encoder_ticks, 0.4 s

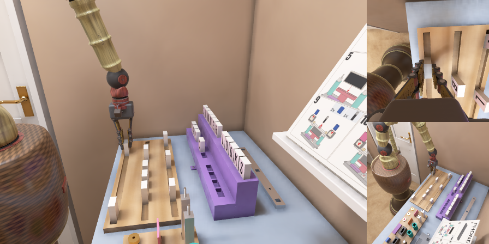R joints -24 12 43 106 0 19 -55, 419 176 863, 0 0 -100, 98 -18 0, 17. Torso joints 274. Base. Camera 395 -714 1303, 28 88 -38, 95 -31 -2
1771,2184,2540,3256,2048,2259,1418,17,274,0,0,2048

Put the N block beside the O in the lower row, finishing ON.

1787,2147,2512,3270,2048,2310,1402,12,274,0,0,2048
